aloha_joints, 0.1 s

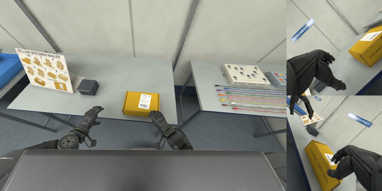R joints -31 23 -29 133 -9 -30 12, 319 -48 907, 41 24 -88, 76 44 48, 25, tips 13 21 104, 18 58 105, 4 58 105, -11 59 102, -23 60 92. L joints -46 74 -18 137 122 42 -73, 326 252 931, 49 -11 -87, -85 18 -50, 70, tips 12 2 105, 18 -81 106, 3 -81 105, -10 -82 102, -24 -82 89. Torso joints 820. Base. Head 0 57. Camera 120 2 1476, 54 0 -84, 0 -100 0
[-0.799, 1.288, -0.310, 2.383, 2.136, 0.736, -1.278, 0.87, 0.012, 0.002, 0.105, 0.018, -0.081, 0.106, 0.003, -0.081, 0.105, -0.010, -0.082, 0.102, -0.024, -0.082, 0.089, -0.544, 0.406, -0.502, 2.319, -0.149, -0.519, 0.215, 0.30, 0.013, 0.021, 0.104, 0.018, 0.058, 0.105, 0.004, 0.058, 0.105, -0.011, 0.059, 0.102, -0.023, 0.060, 0.092, 0.820, 0.000, 0.000, 0.000, 0.005, 1.003]

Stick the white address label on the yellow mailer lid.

[-0.800, 1.288, -0.310, 2.383, 2.135, 0.735, -1.276, 0.87, 0.013, 0.002, 0.105, 0.018, -0.081, 0.105, 0.003, -0.081, 0.105, -0.010, -0.082, 0.102, -0.023, -0.082, 0.089, -0.497, 0.418, -0.518, 2.318, -0.116, -0.574, 0.211, 0.31, 0.013, 0.021, 0.104, 0.018, 0.058, 0.105, 0.004, 0.058, 0.105, -0.011, 0.059, 0.102, -0.023, 0.061, 0.092, 0.820, 0.000, 0.000, 0.000, 0.005, 1.003]
